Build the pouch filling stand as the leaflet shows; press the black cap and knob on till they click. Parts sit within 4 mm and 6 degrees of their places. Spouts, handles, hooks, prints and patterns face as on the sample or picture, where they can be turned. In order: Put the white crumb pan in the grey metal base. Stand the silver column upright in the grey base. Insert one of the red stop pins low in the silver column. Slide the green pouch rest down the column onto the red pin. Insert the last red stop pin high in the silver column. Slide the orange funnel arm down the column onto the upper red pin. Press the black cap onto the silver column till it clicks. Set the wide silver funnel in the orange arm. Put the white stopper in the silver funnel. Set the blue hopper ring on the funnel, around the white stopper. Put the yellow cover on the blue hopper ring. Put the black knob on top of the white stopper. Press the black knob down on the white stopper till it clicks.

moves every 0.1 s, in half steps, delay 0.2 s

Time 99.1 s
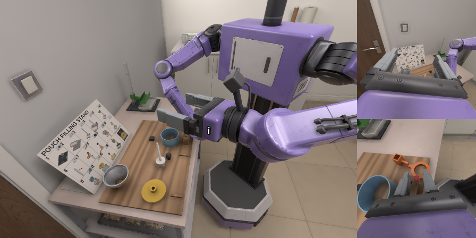C537 R508661436484558580598502518034e479584452 L495556336420507560560514578094e619529305

hold
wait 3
R500476500
R500452500
R500430500
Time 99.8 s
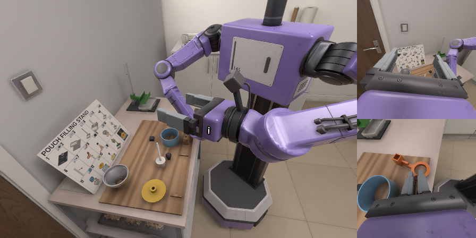C537 R508661436484558580598502518013e479584452 L495556336420507560560514578094e619529305

R496426504498500500500
R478432520492500499500
R453446540486500499500
R427466562478500498500
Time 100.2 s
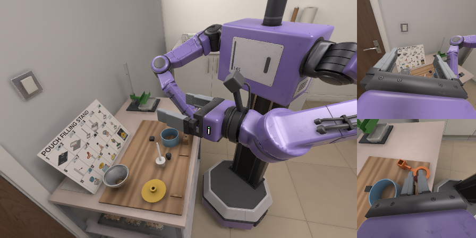C537 R507649436484559579598503518013e474575455 L495556336420507560560514578094e619529305

R412482578472498498500
R405492586468498501500
R407494588466498501500
R409492588464498503500
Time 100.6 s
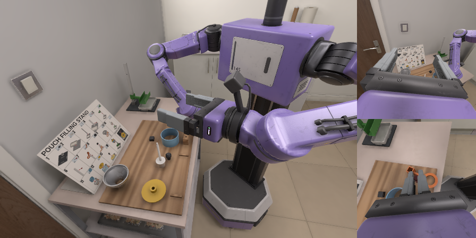C537 R497643446485569571598504518013e471567473 L495556336420507560560514578094e619529305

R411490590464498503500
R411490592464498505500
R412488594464498505500
R414486596462498507500
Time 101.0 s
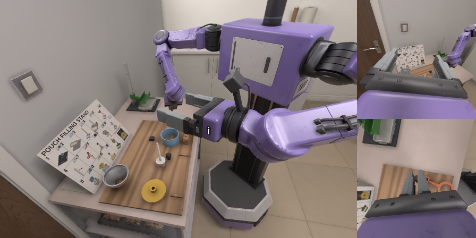C537 R478642464483584551598509517013e484558515 L495556336420507560560514578094e619529305

R416482595462498507500e648490612
R420480597463498509500e648494588
R422476599463498509500e640500564
R424474601461498511500e630512545
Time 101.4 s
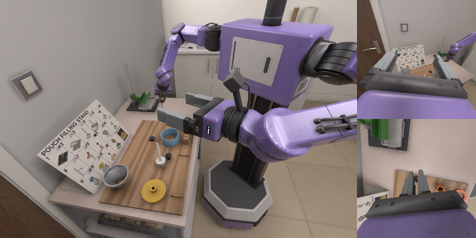C537 R465639479480592533598515516013e504557533 L495556336420507560560514578094e619529305

R428472602459498512500e617518530
R433472604459498514500
R435468606459500514500
R441468605457500516500
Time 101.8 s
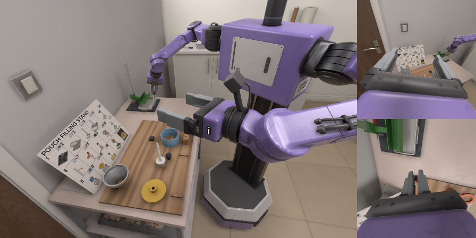C537 R451635497475596509596524512013e528558542 L495556336420507560560514578094e619529305

R445466607457500518500
R451468605457500518500
R455470604458500520500
R460474600460500520500
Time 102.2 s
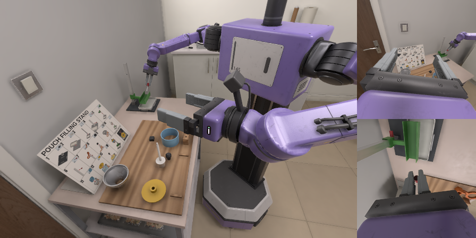C537 R440629516466593484594535504013e540565543 L495556336420507560560514578094e619529305

R464478595462502521500
R471484583465502519500
R478490570471502516500
R484496550481500512500
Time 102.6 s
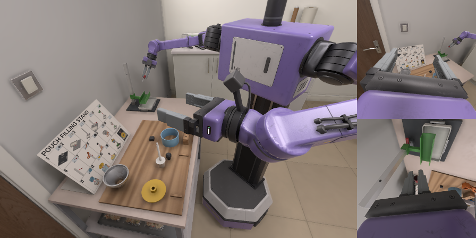C537 R432624537454579459588547492013e538574541 L495556336420507560560514578094e619529305

R491498533487500509500
R495498516
hold
hold
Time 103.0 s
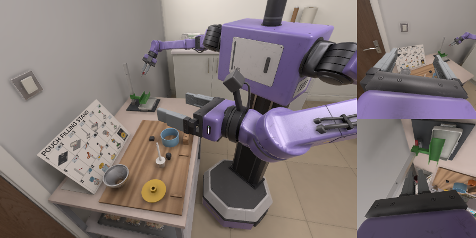C537 R429623545448569449584552485013e534576540 L494556336420507560560514578094e619529305

hold
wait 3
R480494502
R460488503
R438480505
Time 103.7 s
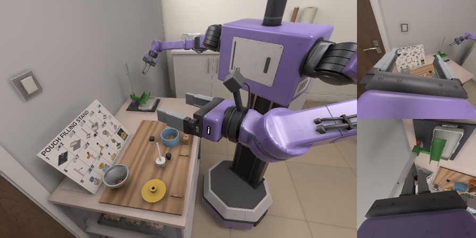C537 R429623546448569449584552485013e534576540 L495556336420507560560514578094e619529305

R430480506502502498500
R428478506
R434478506
R448482504
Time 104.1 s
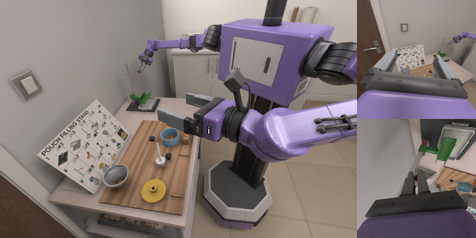C537 R420620547448569449584552485013e524574539 L495556336420507560560514578094e619529305

R462486503502502502500
R478492498
R489496491
R495498484
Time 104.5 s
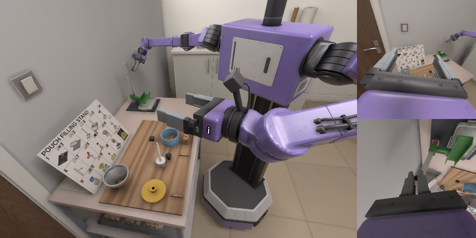C537 R410617548448569450584552485013e512570535 L494556336420507560560514579094e619529305

R498498480
R498498478
R498500478
R499500486498500500500
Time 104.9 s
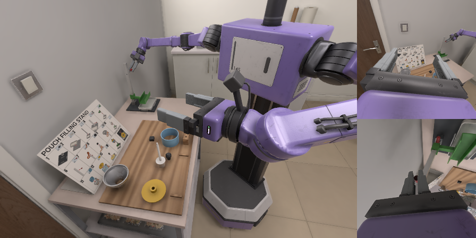C537 R408616545448569451584552485013e512570535 L495556336420507560560514578094e619529305

R499500494
hold
hold
R497500486
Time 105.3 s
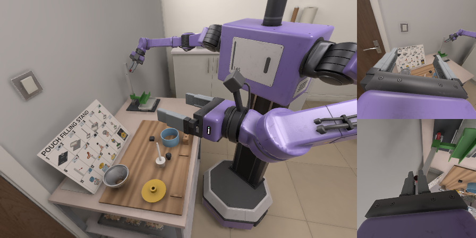C537 R408616543447569450584552484013e513571536 L495556336420507560560514578094e619529305

R496500472
R493500464
R495498468
R496498474
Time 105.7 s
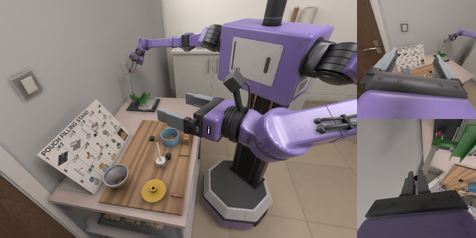C537 R407616539447569450584552484013e514571536 L495556336420507560560514578094e619529305

R498500478
R496500480
R496500482
R499502492
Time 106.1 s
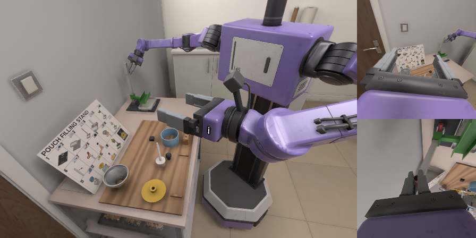C537 R406617535447569450584552484013e515572536 L495556336420507560560514578094e619529305

R502504502
R503504506
R501504506502500500513
hold
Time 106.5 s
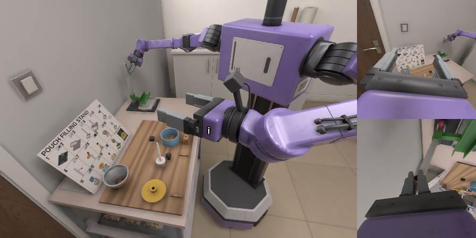C537 R406617534447569450583553484013e515572536 L495556336420507560560514578094e619529305

R500504502
R500504500500500498500
hold
R500500500
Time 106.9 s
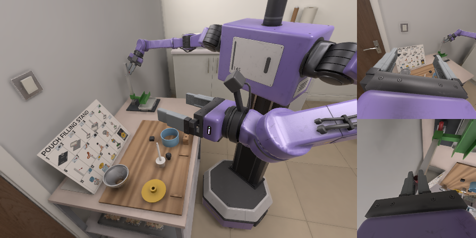C537 R406617534447569450584553484026e515572536 L495556336420507560560514578094e619529305

hold
hold
hold
R511480511
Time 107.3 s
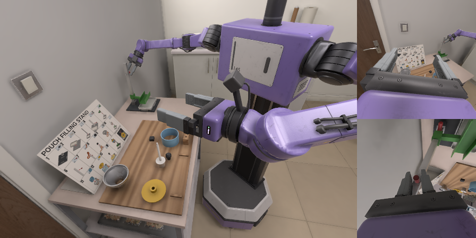C537 R406617534448569450584552484026e515572536 L495556336420507560560514578094e619529305

R522462520502500500500
R543450528506498499500
R560456525514496499500
R573480512526492498500e572488524
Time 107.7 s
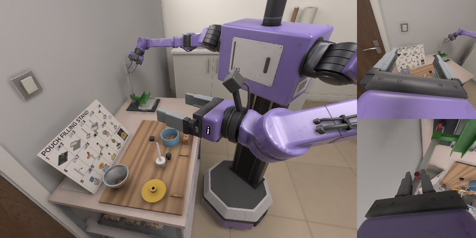C537 R408613536448570451584552485026e516572537 L494556336420507560560514578094e619529305

R578508491536488497523e578488521
R574534470540484497500e576486518
R566544454542482496500e565488513
R559550443542480496500
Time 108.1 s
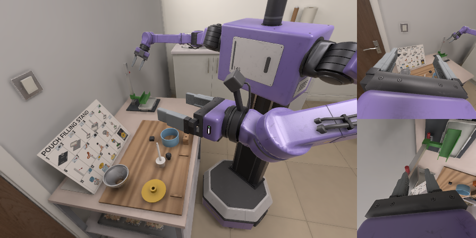C537 R421611538451578461585553498049e528570541 L495556336420507560560514578094e619529305

R557550435540480497500
R554554425540478495500
R551554417540478495500
R547554410540476495500
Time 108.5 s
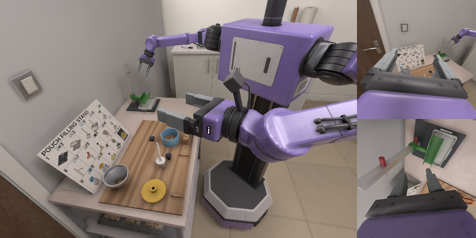C537 R433621525457588479585547524049e541567543 L495556336420507560560514578094e619529305

R546556404538476497500
R548556400536476495500
R547556398536476495500
R547554396534474495500
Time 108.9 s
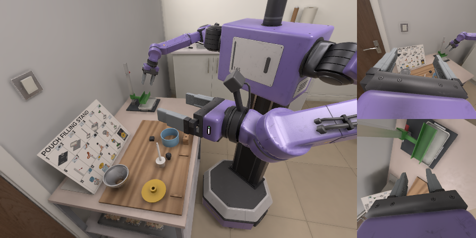C537 R442631508462592495581536547049e538562543 L495556336420507560560514578094e619529305

R549554395532474497500
R553552397530474497500
R556550399528474498500
R560550401528474498500
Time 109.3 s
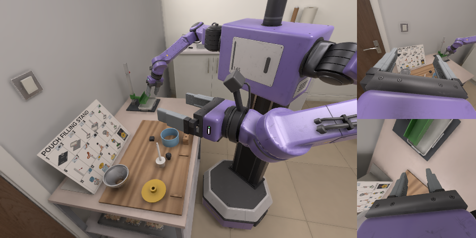C537 R449640492463593507573524563049e529560542 L495556336420507560560514578094e619529305

R566550404526474500500
R575552409524474500500
R581550417520474500500
R588548428518474500500
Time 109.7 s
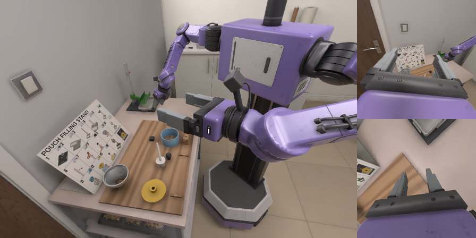C537 R462650472462591518560510579049e503559532 L495556336420507560560514579094e619529305

R591544440516474503500
R587538456512478503500
R574530470508484503500e448526426
R553522481504490502500
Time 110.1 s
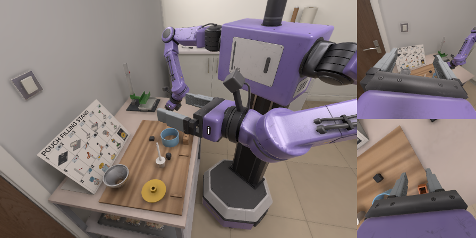C537 R476658461458588521549502587049e488560519 L495556336420507560560514579094e619529305

R535514489502494502500
R518506494
R508502499500498500500
hold
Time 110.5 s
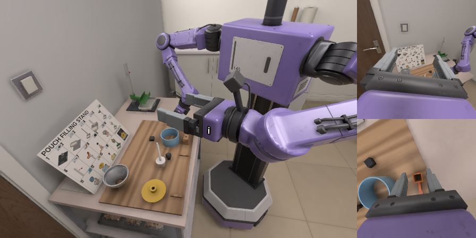C537 R486661458455587521543500590049e479565506 L495556336420507560560514578094e619529305

hold
hold
hold
hold
R500522498
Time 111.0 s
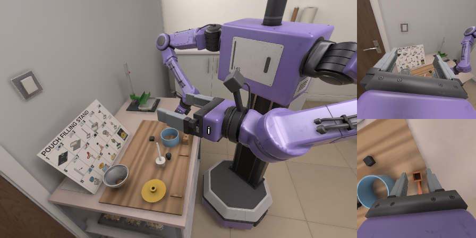C537 R486661458455587521542500591049e480565507 L495556336420507560560514578094e619529305

R500542498
R502552498502500500500
R500546498
R500530500
hold
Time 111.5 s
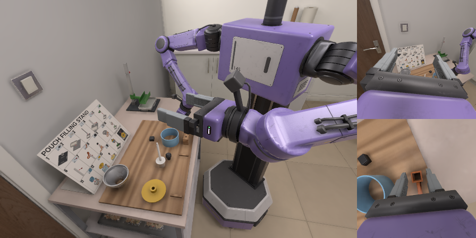C537 R486668457455587521542500591049e477569501 L495556336420507560560514578094e619529305

hold
R502500500500500500460
R500500500500500500460
R500500500500500500468
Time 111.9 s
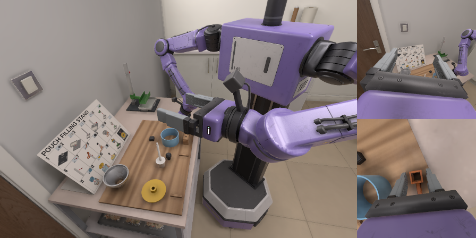C537 R486671457455587522542500591049e477569500 L495556336420507560560514578094e619529305

hold
hold
hold
R500476500
R500452500
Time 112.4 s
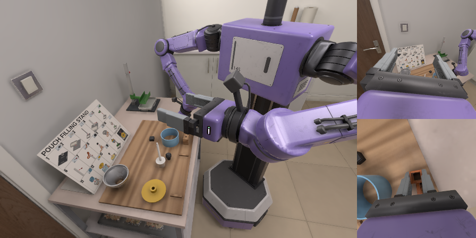C537 R486671457455587522542500591028e477569500 L495556336420507560560514578094e619529305

R500430500
R496426500
R472434502504500498500
R440446507510498497500
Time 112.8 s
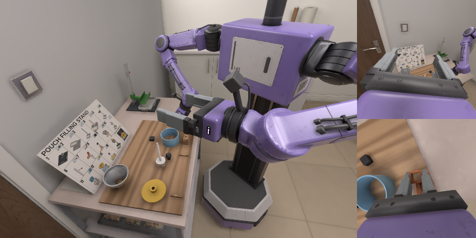C537 R486662457455587521542500591028e478566504 L495556336420507560560514578094e619529305

R407458516516498495500
R388462526518496494500
R381460536516494495500
R385454546514494495500
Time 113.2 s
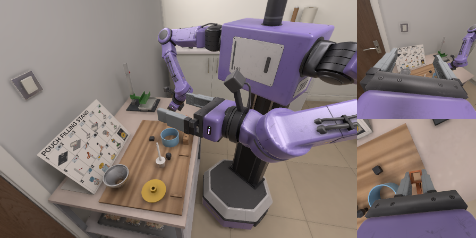C537 R472652460457586527541491591028e484559514 L495556336420507560560514578094e619529305

R394446553510494495500
R403438560508494497500
R413430566504492498500
R420424571502492500500
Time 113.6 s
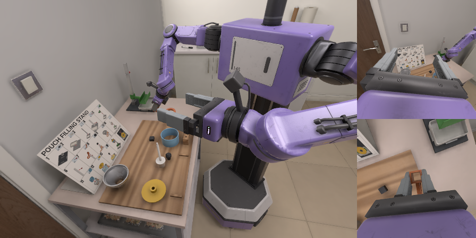C537 R452643469459586531537484592028e493557524 L495556336420507560560514578094e619529305

R428420576500492500500
R437418580500492500500e570508544
R444414579498492502500e567510536
R449414581496492502500e563508531
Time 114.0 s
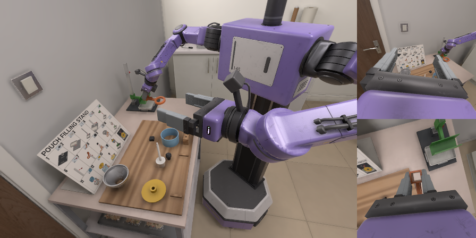C537 R440631481459586530532484593028e503560532 L495556336420507560560514578094e619529305

R453412582494492503500
R457410586492492503500
R461410586492492505500
R463410585490492505500
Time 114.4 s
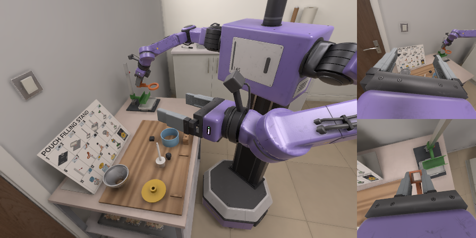C537 R431615495456587525528487595028e515561538 L495556336420507560560514578094e619529305

R463412585490492505500
R461416586488492505500
R459430580491492507500
R460444568491492507500
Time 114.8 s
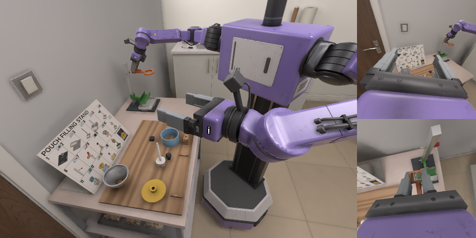C537 R424599511453587517523493597028e523564541 L495556336420507560560514578094e619529305

R462462551495494506500
R469476535496496504500
R481490518
hold
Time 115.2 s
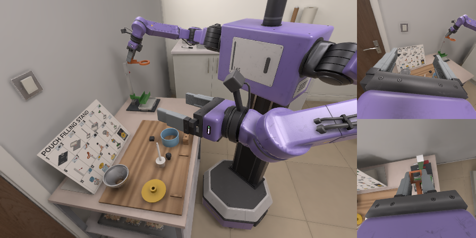C537 R416589524449586510518500598028e522564540 L495556336420507560560514578094e619529305

R498498500
hold
hold
hold
hold
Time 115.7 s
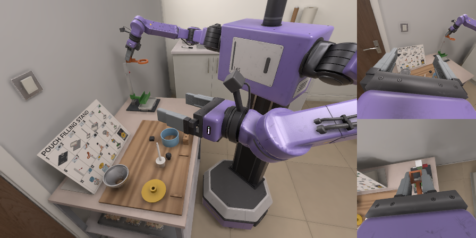C537 R415588525449585509518500598028e521564540 L495556336420507560560514578094e619529305

R481502510
R461504517500500498500
R450504522500500496500
R455504518
R473508512
R488512505
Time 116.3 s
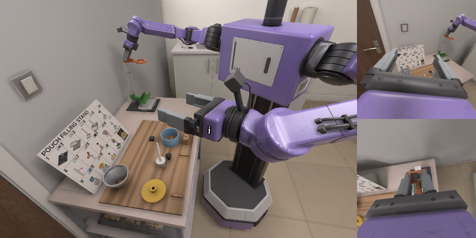C537 R409589528450586509518500598028e515562538 L495556336420507560560514578094e619529305

R500514502
R502512500
R500512500
R500512498
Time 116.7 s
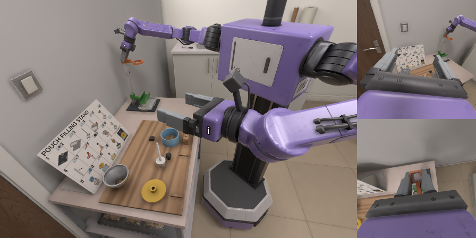C537 R406591529450586509518500598028e514562538 L495556336420507560560514578094e619529305

R500508500
hold
hold
hold
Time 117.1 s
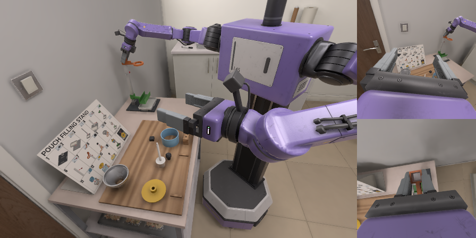C537 R406593529450586509518500598028e515563538 L494556336420507560560514578094e619529305

hold
R500520500
R500540500
R500554500
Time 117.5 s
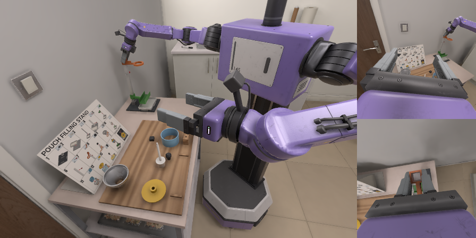C537 R406593529450586509518500598028e515563538 L495556336420507560560514578094e619529305

R500556500
R500548500
R500540500
R500528500
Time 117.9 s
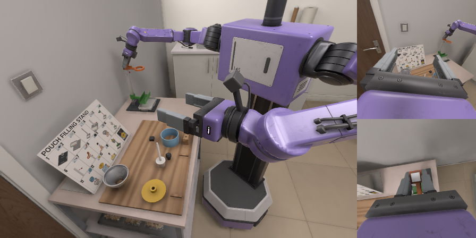C537 R406604529450586509518500598028e516565538 L495556336420507560560514578094e619529305

R500522500
R500514500
R500506500500500498513
hold
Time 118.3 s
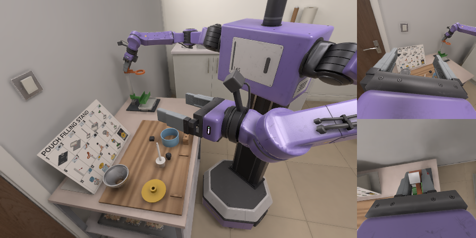C537 R406608529450586509518500598028e516566538 L495556336420507560560514578094e619529305

hold
hold
hold
hold
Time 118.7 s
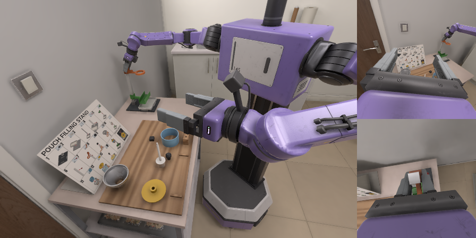C537 R406608529451586509518500598041e516565538 L495556336420507560560514578094e619529305

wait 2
R506478497
R512456497
R516434497
R520428494
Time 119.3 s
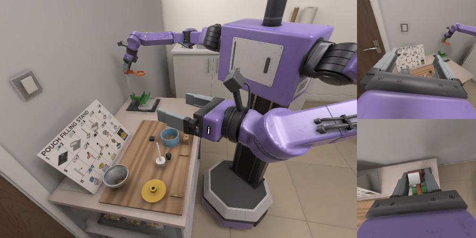C537 R406607529451587509518500598041e516565538 L494556336420507560560514578094e619529305

R528432476504498498500
R536444453508498495506
R542476422509496493500
R544508400511494491500e496482500
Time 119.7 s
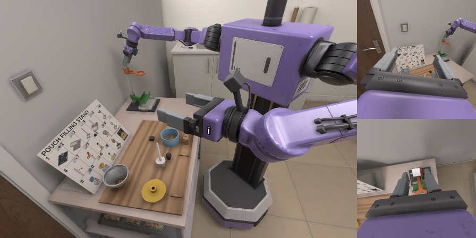C537 R410594526451587510517499598041e517563539 L495556336420507560560514578094e619529305

R543536388511494491500
R540548386511494491500
R537558390511494491500
R535562391509494493500
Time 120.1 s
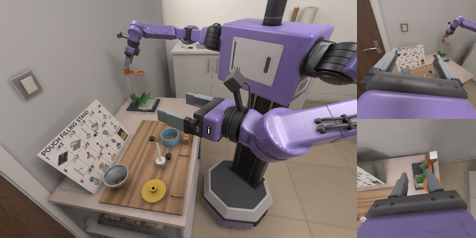C537 R418596509455588515514491599047e516561538 L495556336420507560560514578094e619529305

R533568393507494493500
R531572395506494496500
R530574399504494496500
R530578401502494496500
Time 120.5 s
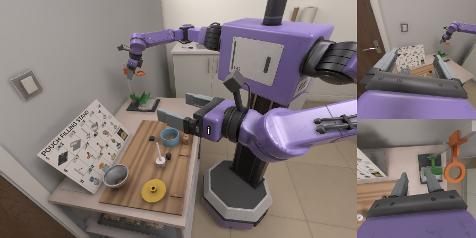C537 R424607489458589519510484598047e507559535 L495556336420507560560514578094e619529305

R530580401500494496500
R532582403498494496500
R534584405496494498500
R536586409494494499500
